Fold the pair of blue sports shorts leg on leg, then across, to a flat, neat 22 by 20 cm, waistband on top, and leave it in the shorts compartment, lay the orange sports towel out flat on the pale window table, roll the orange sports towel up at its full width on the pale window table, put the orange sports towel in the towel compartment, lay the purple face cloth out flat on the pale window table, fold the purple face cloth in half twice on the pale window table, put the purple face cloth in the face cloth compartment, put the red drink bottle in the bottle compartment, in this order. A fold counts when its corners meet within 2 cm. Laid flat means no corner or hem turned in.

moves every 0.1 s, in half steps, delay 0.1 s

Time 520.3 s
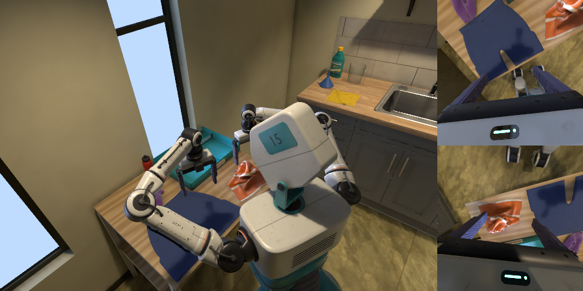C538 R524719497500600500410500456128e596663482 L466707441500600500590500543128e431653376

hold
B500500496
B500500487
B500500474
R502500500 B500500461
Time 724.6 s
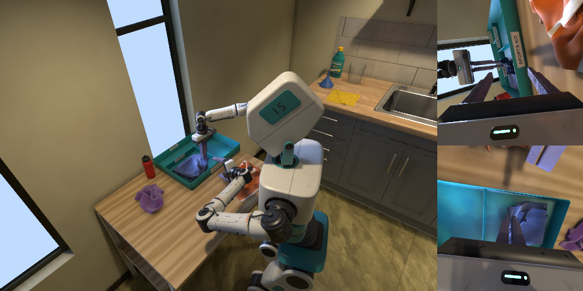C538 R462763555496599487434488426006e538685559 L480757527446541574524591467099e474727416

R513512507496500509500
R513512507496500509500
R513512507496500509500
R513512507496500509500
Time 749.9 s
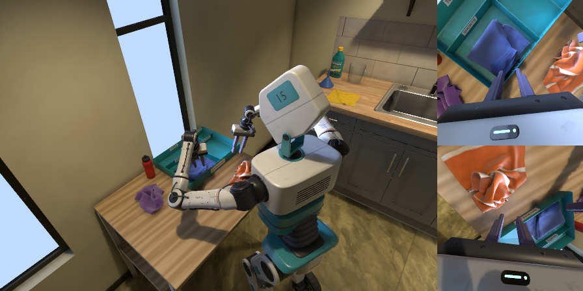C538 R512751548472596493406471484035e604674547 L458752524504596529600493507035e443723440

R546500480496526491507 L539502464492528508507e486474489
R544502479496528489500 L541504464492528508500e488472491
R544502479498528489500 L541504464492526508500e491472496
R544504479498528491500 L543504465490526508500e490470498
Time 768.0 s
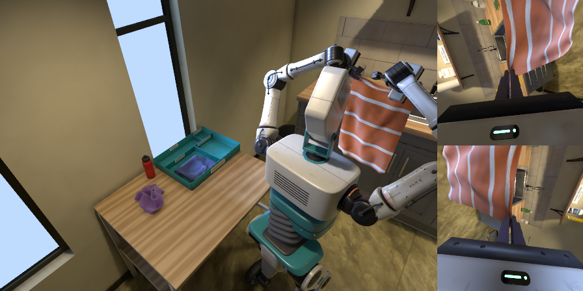C538 R683634482566557549546418534006e658630385 L649634529566557548454582466004e559637539

B513500500
R501500502 B525500500
R507504506500500502500 B537500501
B547500501
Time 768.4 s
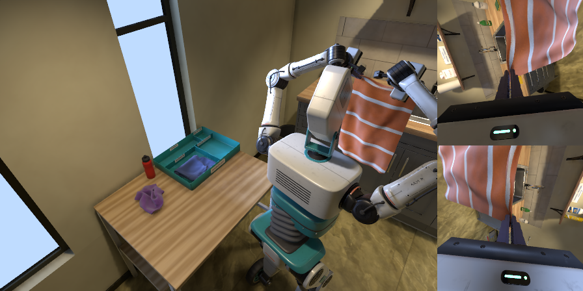C538 R687633485566557549546418533006e662630388 L653633531567557548455582466004e564637542

B555500500
B559500500
B562500501
B562500501
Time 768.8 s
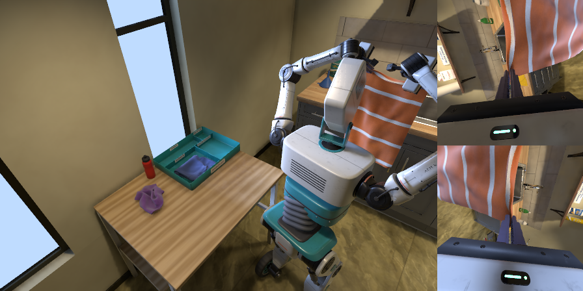C538 R706634499566557549546418534006e681630402 L672634546566557548454582466004e582637556

B560500501
B555500501
B548500501
L496498499502500500500 B538500500
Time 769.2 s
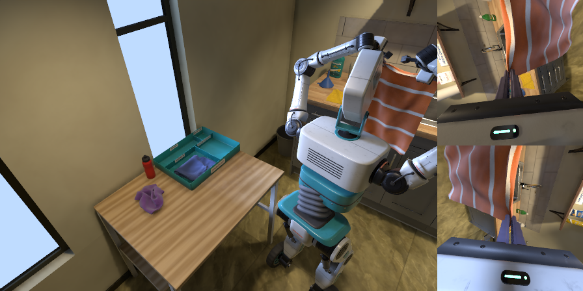C538 R728634516566557549546418534006e703630419 L694634562566557548454582465004e603637572

B527500500
B516500500
hold
hold
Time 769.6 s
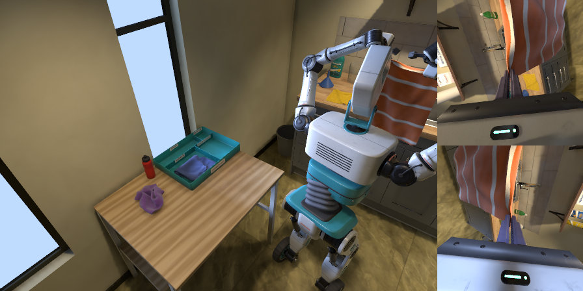C538 R739634524565557549546418534006e714630427 L704634571566557549454582466005e614637580

hold
hold
hold
hold
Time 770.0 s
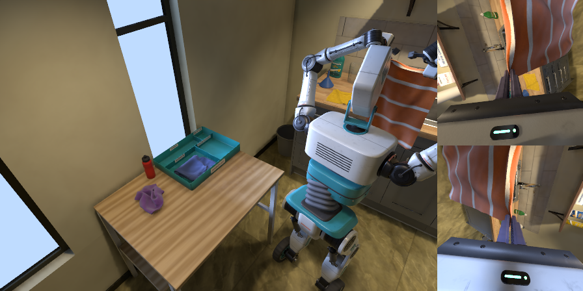C538 R738634524566557549546418534006e713630427 L704634570566557549454582466005e614637580

hold
hold
hold
hold
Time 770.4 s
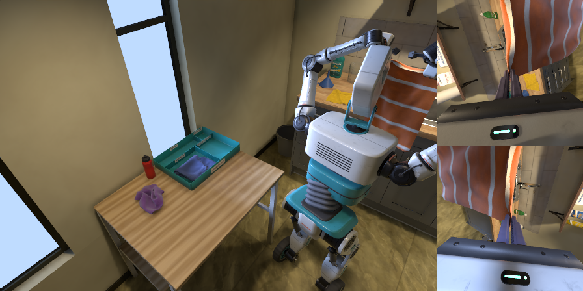C538 R738634524566557549546418534006e713630427 L704634570566557549454582466005e614637580

hold
hold
hold
hold
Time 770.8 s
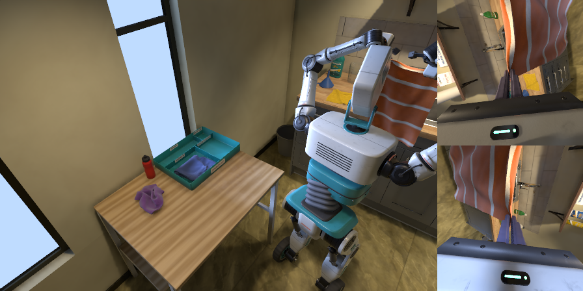C538 R738634524566557549546418534006e713630427 L704634570566557549454582466005e614637580

hold
hold
hold
hold
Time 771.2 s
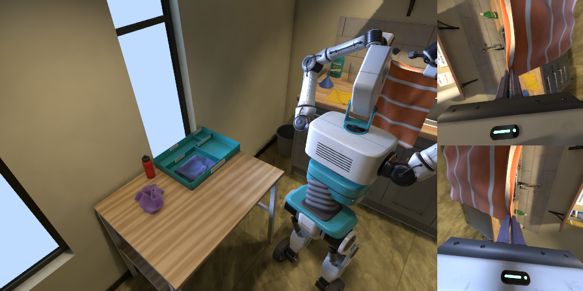C538 R738634524566557549546418534006e713630427 L704634570566557549454582466005e614637580

hold
hold
hold
hold
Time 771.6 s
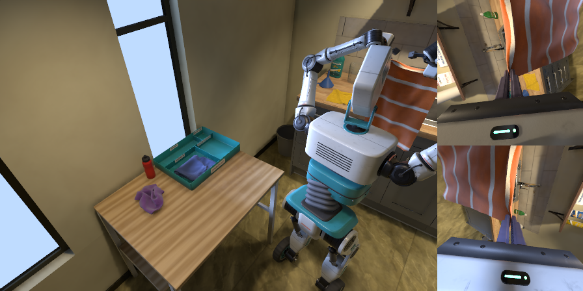C538 R738634524566557549546418534006e713630427 L704634570566557549454582466005e614637580

hold
hold
hold
hold
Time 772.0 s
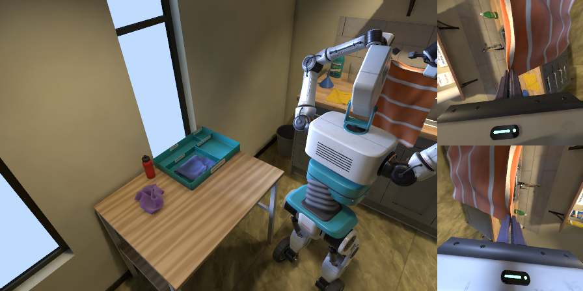C538 R738634524566557549546418534006e713630427 L704634570566557549454582466005e614637580

hold
hold
hold
hold
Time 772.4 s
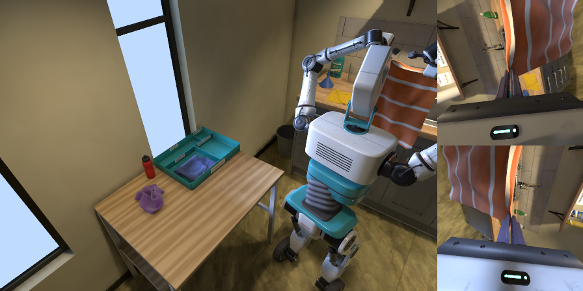C538 R738634524566557549546418534006e713630427 L704634570566557549454582466005e614637580

hold
hold
hold
hold
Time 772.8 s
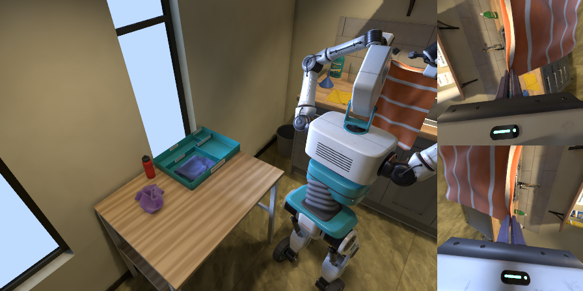C538 R738634524566557549546418534006e713630427 L704634570566557549454582466005e614637580

hold
hold
hold
hold
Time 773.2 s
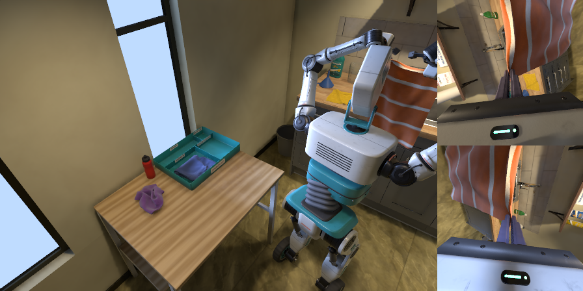C538 R738634524566557549546418534006e713630427 L704634570566557549454582466005e614637580

hold
hold
hold
hold
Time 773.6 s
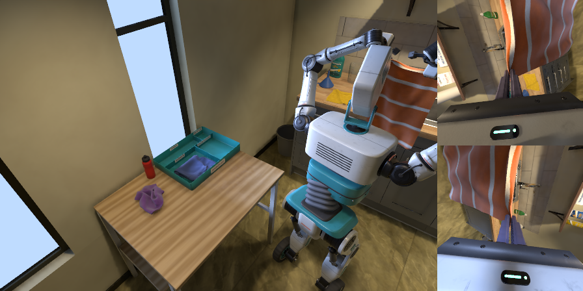C538 R738634524566557549546418534006e713630427 L704634570566557549454582466005e614637580

hold
hold
hold
hold
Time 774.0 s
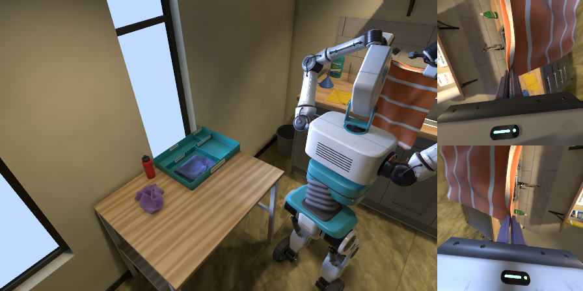C538 R738634524566557549546418534006e713630427 L704634570566557549454582466005e614637580

hold
hold
B501500502
B504500507
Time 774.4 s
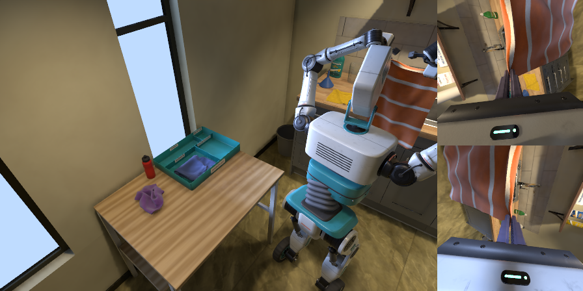C538 R738634524566557549546418534006e713630427 L704634570566557549454582466005e614637580

B507500513
B511500519
B515500525
R500500502 L500500502 B519501531
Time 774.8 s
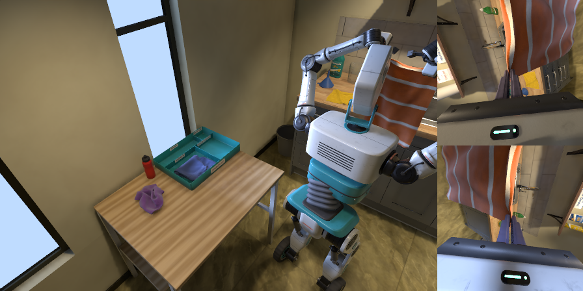C538 R739634530564557552545418535006e717630432 L702634575564557551456582464004e612637582

B522501537
B525501542
R500500502 B528501547
B531501552
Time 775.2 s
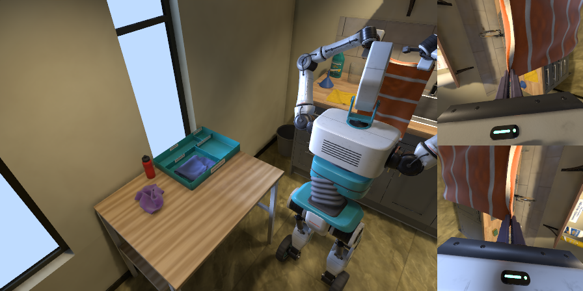C538 R739634548558557558541418540006e729630449 L698634589558557558460582460004e607637586

B534502557
B537502562
B539502566
R500500502 L498500501500498500500 B541503569
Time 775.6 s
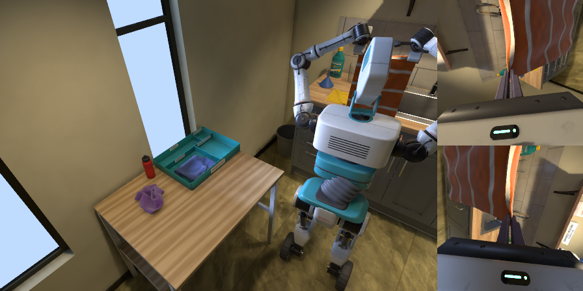C538 R736634577547557568533418547006e743630478 L688634610547557567467582453004e600637591

B543503572
B545503575
B546503578
B547504579
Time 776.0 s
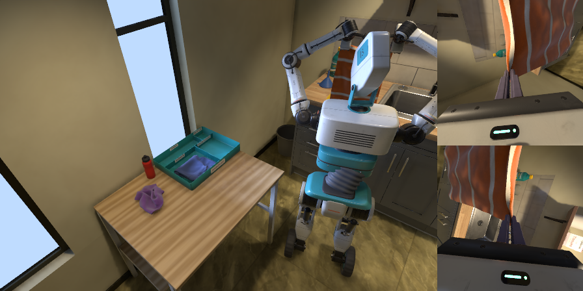C538 R724634613530557576522418553006e753630517 L670634634530557576479582447004e588637596

B548504581
B549504582
R498500500500498500500 B549504583
R498500500 B549504583
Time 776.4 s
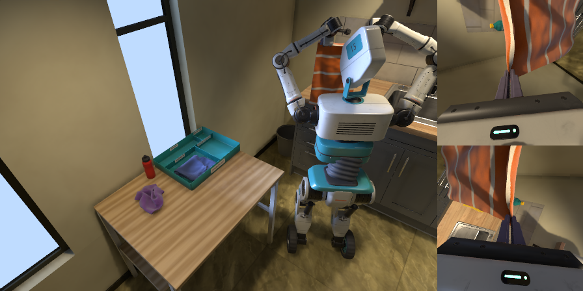C538 R702634648510557581508418557006e754630563 L644634656510557582493582443004e575637598

B549503583
B549503582
B548504581
B547504579
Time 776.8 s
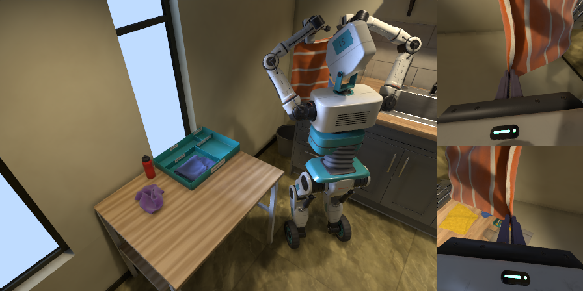C538 R671634678489557581493418557006e743630609 L613634670489557581507582443004e561637596

B545503577
B544503575
B543503572
B541503568
